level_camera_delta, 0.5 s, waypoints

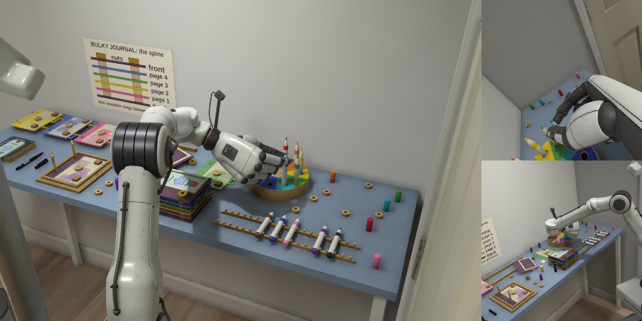R 111 690 1135, 78 48 41, 44 5 -90, 0, tips 30 51 178, 31 79 175, 8 57 90, -14 54 83, -31 53 78. Base. Camera 811, 0 52 86, 100 0 0

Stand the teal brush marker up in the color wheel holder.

R500514500500500500500t501506498i499496498m500499501r500500500l501500500 B500500500
